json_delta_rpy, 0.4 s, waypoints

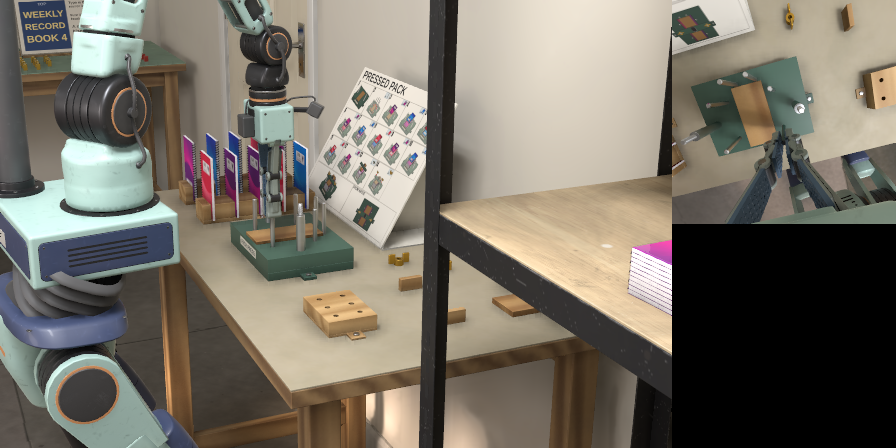R 338 73 117, 1 -1 -100, -13 -99 0, 6. Camera -421 -1491 662, 47 82 -32, 87 -49 0

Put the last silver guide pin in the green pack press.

{"arm": {"position": {"x": -0.5, "y": -0.5, "z": -21.5}, "grip": 0.00}}
